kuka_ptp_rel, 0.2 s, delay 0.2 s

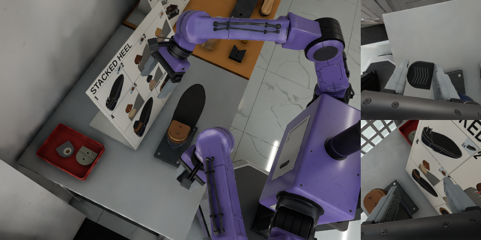R joints 151 -12 21 66 41 -68 153, 590 61 234, 25 48 -84, 88 -47 0, 80. L joints 155 53 49 129 77 114 94, 375 242 131, 9 26 -96, 95 -32 0, 45. Torso joints 575. Base. Camera 394 469 940, 9 -43 -90, -88 -45 13

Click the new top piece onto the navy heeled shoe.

R: PTP_REL {A1 -0.08, A2 0.06, A3 -0.03, A4 -0.18, A5 0.02, A6 -0.17, A7 0.07}
L: PTP_REL {A1 0.11, A2 -1.54, A3 2.45, A4 -2.35, A5 1.28, A6 -0.13, A7 -8.25}
L: GRIP(35.6)
SET_torso({t1 -0.8})
